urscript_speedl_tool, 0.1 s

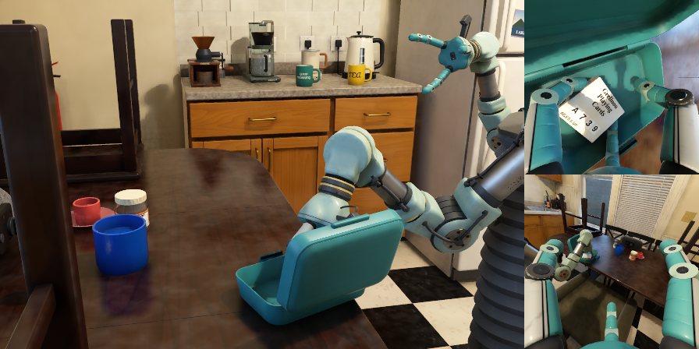R 437 105 1286, -77 7 -64, -58 34 74, 142, tips 0 -82 147, 71 41 147, -71 41 147. L 73 430 755, -34 86 -38, -59 -51 -62, 76, tips 0 44 147, 41 -23 146, -42 -22 147. Camera 464, 0 30 95, 100 0 0

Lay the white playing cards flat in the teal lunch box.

speedl(in_tool([0.000, 0.000, 0.000, 0.00, 0.00, 0.00]), a=5) # right
rq_move(0) # right
set_thumb([0.000, 0.000, 0.000]) # right
set_index([0.000, 0.000, 0.000]) # right
set_middle([0.000, 0.000, 0.000]) # right
speedl(in_tool([0.004, 0.000, 0.008, 0.00, 0.00, 0.00]), a=5) # left
rq_move(169) # left
set_thumb([0.000, 0.050, 0.000]) # left
set_index([0.039, -0.029, 0.030]) # left
set_middle([-0.048, -0.039, 0.020]) # left
